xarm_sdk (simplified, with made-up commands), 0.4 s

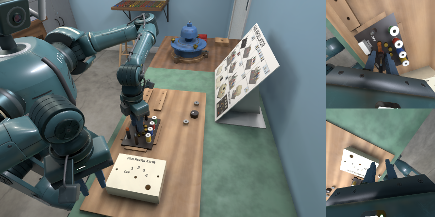R 353 -247 142, 0 0 -100, -77 -64 0, 28. L 356 40 47, 0 -2 -100, 76 -64 1, 27. Base. Camera 560 -424 548, -17 74 -65, 98 20 -3
right.set_servo_cartesian([353.4, -247.3, 142.0, -180.0, 0.3, -50.3])
right.set_gripper_position(214)
left.set_servo_cartesian([356.3, 40.1, 47.4, 179.4, 0.8, 49.8])
left.set_gripper_position(209)
base.move(0.0, 0.0, 0.0)

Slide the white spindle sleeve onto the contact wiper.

right.set_servo_cartesian([336.2, -206.5, 137.5, -180.0, 0.3, -50.3])
right.set_gripper_position(210)
left.set_servo_cartesian([356.2, 40.1, 64.8, 179.4, 0.8, 49.8])
left.set_gripper_position(233)
base.move(-0.2, 0.0, 0.0)
